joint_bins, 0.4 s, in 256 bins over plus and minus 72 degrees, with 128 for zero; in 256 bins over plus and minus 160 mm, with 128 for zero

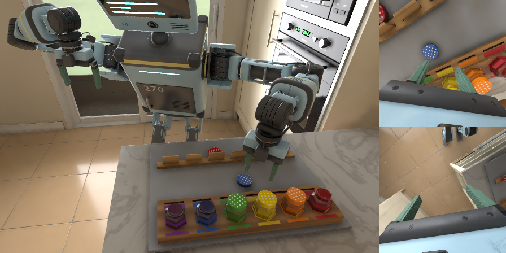R joints 156 53 -89 123 -55 102 -106, 360 -222 255, 0 0 -100, 0 100 0, 110. L joints 134 65 -99 97 96 -93 9, 511 410 97, 0 1 -100, 37 93 1, 64. Torso joints 367. Base. Camera 1033 298 608, -80 -16 -58, -19 98 0

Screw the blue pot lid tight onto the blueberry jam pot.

128 128 128 128 128 128 128 255 124 130 127 143 125 133 180 148 129 128 128 128
